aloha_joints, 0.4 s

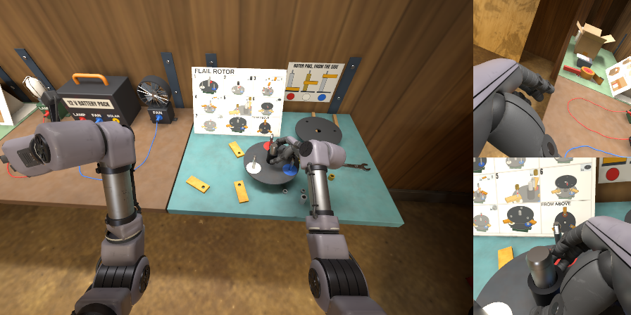R joints 50 -4 60 28 -65 21, 752 -104 103, 6 68 -73, 100 -9 -1, 52, tips 15 13 124, 23 80 125, 5 81 126, -11 40 65, -27 38 59. L joints 46 6 103 -55 -106 98, 538 459 345, 71 41 -57, 50 -87 0, 96, tips 15 12 123, 26 -105 124, 5 -106 125, -16 -106 122, -40 -102 103. Torso joints 401. Base. Head 4 49. Camera 238 5 671, 65 4 -76, 6 -100 0
[0.799, 0.104, 1.804, -0.966, -1.849, 1.718, 1.00, 0.015, 0.012, 0.123, 0.026, -0.105, 0.124, 0.005, -0.106, 0.125, -0.016, -0.106, 0.122, -0.040, -0.102, 0.103, 0.877, -0.073, 1.051, 0.486, -1.143, 0.369, 0.54, 0.015, 0.013, 0.124, 0.023, 0.080, 0.125, 0.005, 0.081, 0.126, -0.011, 0.040, 0.065, -0.027, 0.038, 0.059, 0.401, 0.000, 0.000, 0.000, 0.063, 0.858]

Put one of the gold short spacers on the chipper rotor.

[0.799, 0.105, 1.804, -0.966, -1.850, 1.717, 1.00, 0.015, 0.012, 0.123, 0.026, -0.105, 0.124, 0.005, -0.106, 0.125, -0.016, -0.106, 0.122, -0.040, -0.102, 0.103, 0.897, -0.022, 1.124, 0.521, -1.235, 0.396, 0.54, 0.015, 0.014, 0.124, 0.024, 0.079, 0.126, 0.005, 0.081, 0.126, -0.011, 0.040, 0.066, -0.027, 0.038, 0.059, 0.401, 0.000, 0.000, 0.000, 0.063, 0.858]
